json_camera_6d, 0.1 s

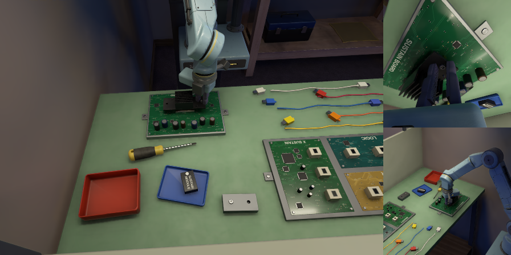R 39 -88 720, 3 61 79, 85 41 -34, 15. Camera 570, -3 -61 -79
{"arm": {"position": [0.039, -0.088, 0.720], "rotation": [0.531, -0.680, 0.506, 0.847, 0.408, -0.340], "gripper": 0.015}}

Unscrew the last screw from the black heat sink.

{"arm": {"position": [0.036, -0.086, 0.718], "rotation": [0.871, -0.404, 0.282, 0.491, 0.684, -0.539], "gripper": 0.015}}
